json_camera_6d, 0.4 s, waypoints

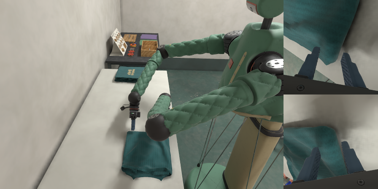R -59 231 1294, -4 100 -2, 5 2 100, 40. L 150 240 1284, -4 100 -3, 4 3 100, 40. Base. Camera 936, 1 -84 -54
{"right": {"position": [-0.059, 0.231, 1.294], "rotation": [-0.998, -0.042, 0.047, 0.046, 0.025, 0.999], "gripper": 0.040}, "left": {"position": [0.150, 0.240, 1.284], "rotation": [-0.998, -0.043, 0.041, 0.040, 0.030, 0.999], "gripper": 0.040}, "base": [0.000, 0.000, 0.000]}

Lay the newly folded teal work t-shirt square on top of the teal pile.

{"right": {"position": [-0.059, 0.257, 1.290], "rotation": [-0.998, -0.037, 0.043, 0.042, 0.027, 0.999], "gripper": 0.040}, "left": {"position": [0.149, 0.265, 1.281], "rotation": [-0.998, -0.043, 0.040, 0.039, 0.030, 0.999], "gripper": 0.040}, "base": [0.000, 0.000, -0.001]}
